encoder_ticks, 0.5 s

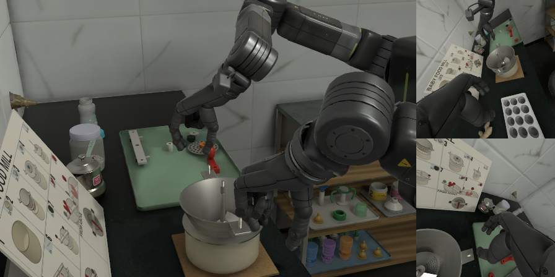R joints 117 21 -105 95 73 -94 109, 545 -101 187, 4 -2 -100, 79 -61 4, 37, tips 15 21 124, 24 73 125, 6 73 125, -10 41 66, -21 39 60. L joints 95 55 -69 84 110 -81 -33, 522 262 225, 0 -1 -100, -42 91 -1, 44, tips 15 -18 124, 24 -77 125, 7 -76 126, -10 -40 66, -22 -39 60. Torso joints 259. Base. Camera 739 738 589, -23 -88 -41, -97 26 -1
3376,2286,854,3126,2878,974,3287,37,15,21,124,24,73,125,6,73,125,-10,41,66,-21,39,60,3129,2674,1268,3004,3295,1125,1667,44,15,-18,124,24,-77,125,7,-76,126,-10,-40,66,-22,-39,60,259,0,0,2048

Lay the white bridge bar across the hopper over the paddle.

3335,2576,840,3179,2783,1182,2952,37,15,21,124,24,73,125,6,73,125,-10,41,66,-21,39,60,3128,2676,1269,3003,3295,1125,1665,43,15,-18,124,23,-76,125,7,-76,126,-10,-40,66,-21,-39,60,259,0,0,2048
